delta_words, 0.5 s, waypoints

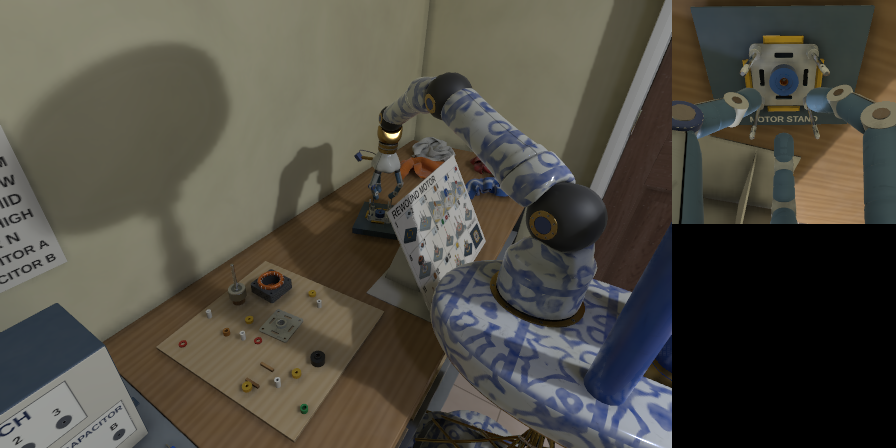R 151 565 1095, -5 100 2, 72 2 69, 41, tips 0 -29 146, 25 14 146, -25 14 147. Base. Camera 681, 0 53 85, 100 0 0

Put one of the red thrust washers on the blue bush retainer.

R up 8 tipaway 0 open 12t500491503i508505503m492505502 B500500500
